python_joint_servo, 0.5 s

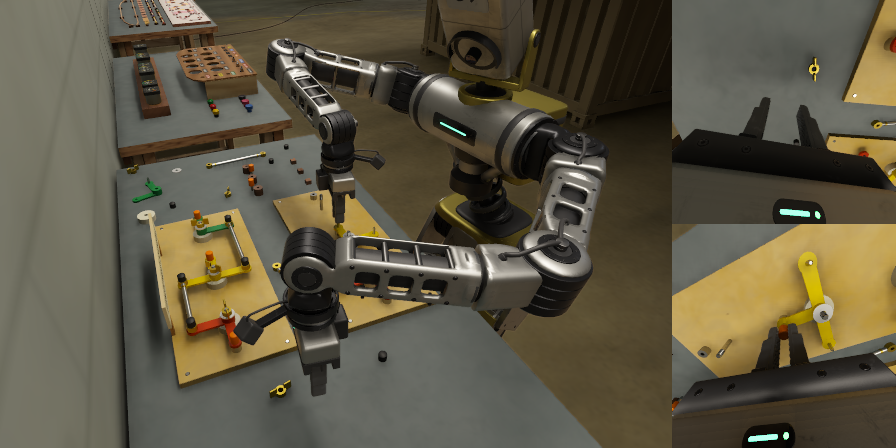R joints 106 40 -106 131 -84 78 -74, 307 -118 924, 0 0 -100, 30 95 0, 13. L joints 88 35 -80 67 -95 97 16, 560 239 947, 1 0 -100, -27 -96 0, 39. Torso joints 375. Base. Camera 738 610 1496, -41 -71 -58, -86 51 -1
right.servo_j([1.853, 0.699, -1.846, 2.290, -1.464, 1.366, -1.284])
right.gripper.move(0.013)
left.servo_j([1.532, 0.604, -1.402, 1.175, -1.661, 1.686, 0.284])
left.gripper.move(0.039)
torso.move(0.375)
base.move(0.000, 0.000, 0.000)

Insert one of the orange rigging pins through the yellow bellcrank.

right.servo_j([1.818, 0.695, -1.872, 2.291, -1.516, 1.344, -1.275])
right.gripper.move(0.006)
